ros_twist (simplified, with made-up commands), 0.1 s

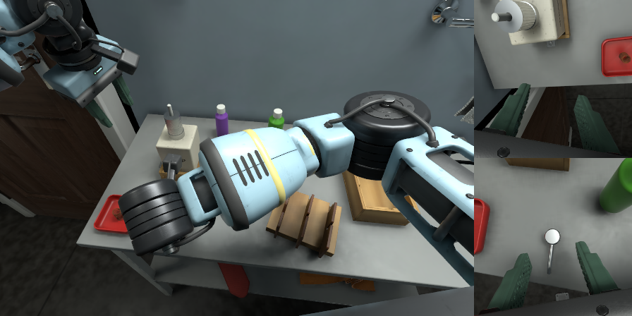R 418 74 78, 43 4 -90, 11 -99 1, 52. L 590 175 232, 21 -1 -98, -79 58 -17, 52. Base. Head -8 50. Camera 192 -10 523, 64 -9 -77, -14 -99 0

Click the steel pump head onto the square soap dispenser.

right_twist: {linear: {x: 0.000, y: 0.000, z: 0.000}, angular: {x: 0.00, y: 0.00, z: 0.00}}
right_gripper: {position: 0.052}
left_twist: {linear: {x: -0.056, y: 0.209, z: 0.010}, angular: {x: -0.02, y: -0.40, z: 0.28}}
left_gripper: {position: 0.052}
cmd_vel: {linear: {x: 0.000, y: 0.000}, angular: {z: 0.00}}
head: {pan: 0.00, tilt: 0.00}
